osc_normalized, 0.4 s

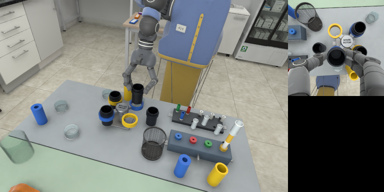R 734 -87 1065, 25 1 -97, 5 -100 0, 51, tips 0 -37 176, 15 36 178, -15 37 178. Base. Camera 1322 143 1549, -73 -25 -64, -39 92 9

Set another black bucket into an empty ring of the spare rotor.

[0.000, 0.006, -0.059, -0.012, 0.000, 0.000, 0.52, 0.000, 0.000, 0.000, 0.000, 0.000, 0.000, 0.000, 0.000, 0.000, 0.000, 0.000, 0.000]
